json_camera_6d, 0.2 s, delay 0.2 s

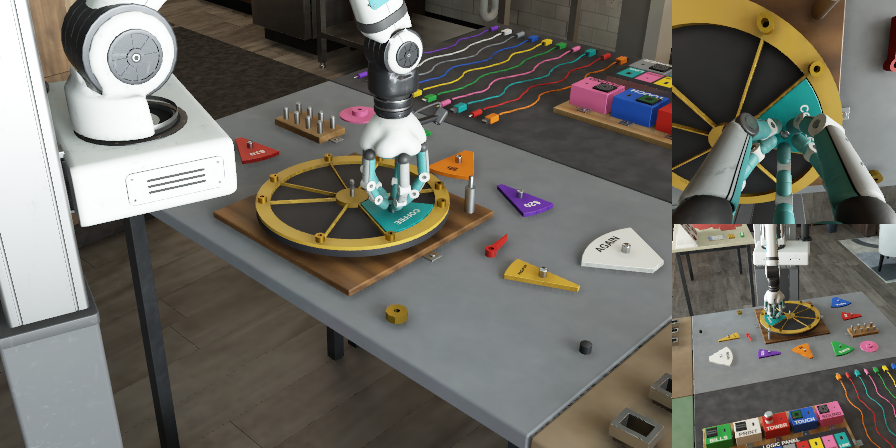R 93 -44 1399, 3 87 50, -33 48 -82, 19, tips 0 -18 146, 17 -5 146, 10 14 146, -11 14 146, -16 -5 146. Base. Camera 725, -2 -87 -50
{"arm": {"position": [0.093, -0.044, 1.399], "rotation": [0.945, 0.137, -0.296, -0.325, 0.478, -0.816], "gripper": 0.019, "thumb": [0.000, -0.018, 0.146], "index": [0.017, -0.005, 0.146], "middle": [0.010, 0.014, 0.146], "ring": [-0.011, 0.014, 0.146], "little": [-0.016, -0.005, 0.146]}, "base": [0.000, 0.000, 0.000]}

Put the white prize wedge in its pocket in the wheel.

{"arm": {"position": [0.144, -0.056, 1.378], "rotation": [0.992, 0.035, -0.120, -0.122, 0.496, -0.860], "gripper": 0.019, "thumb": [0.000, -0.018, 0.147], "index": [0.017, -0.005, 0.146], "middle": [0.011, 0.015, 0.146], "ring": [-0.011, 0.015, 0.147], "little": [-0.016, -0.005, 0.146]}, "base": [0.000, 0.000, 0.000]}
